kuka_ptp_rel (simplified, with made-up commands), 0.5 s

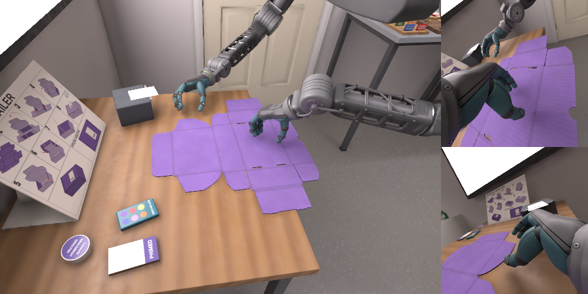R joints 12 26 -40 84 36 -1 51, 576 -49 765, 31 82 -47, 94 -20 28, 52, tips 15 13 124, 21 80 125, 4 80 125, -12 81 122. L joints -4 43 -23 120 53 -61 -28, 384 169 762, 0 0 -100, -49 87 0, 52, tips 15 -13 124, 21 -80 126, 4 -80 125, -12 -81 122. Torso joints 327. Base. Camera 742 674 1275, -26 -67 -69, -94 34 2

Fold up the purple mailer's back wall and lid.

R: PTP_REL {A1 1.08, A2 1.19, A3 -2.18, A4 -1.37, A5 2.05, A6 3.34, A7 1.86}
R: GRIP(54.7)
R: SET_thumb({thumb_x -0.1, thumb_y -3.5, thumb_z 0.0})
R: SET_index({index_x 0.0, index_y 4.0, index_z 0.0})
R: SET_middle({middle_x 0.0, middle_y 4.4, middle_z 0.0})
R: SET_ring({ring_x 0.0, ring_y 3.9, ring_z 0.0})
L: PTP_REL {A1 -0.14, A2 -0.02, A3 -0.04, A4 0.05, A5 -0.11, A6 0.10, A7 0.03}
L: GRIP(52.2)
